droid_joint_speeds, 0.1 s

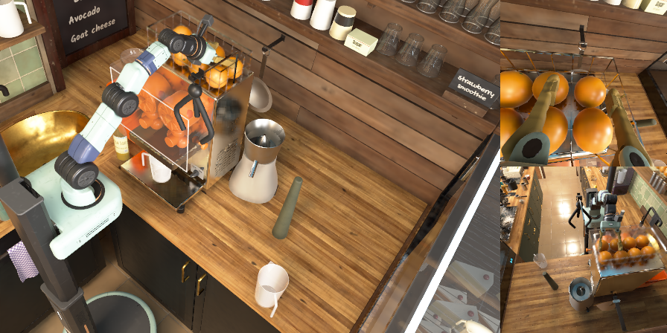R joints 3 38 29 -6 55 -169, 581 -51 1487, 84 -14 -52, -20 -98 -7, 78. Torso joints 986. Camera -301 -710 2264, 57 32 -76, 61 -78 13

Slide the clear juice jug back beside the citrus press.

[0.00, -0.55, 0.65, -0.02, -0.30, 0.04, 0.22, 0.000]
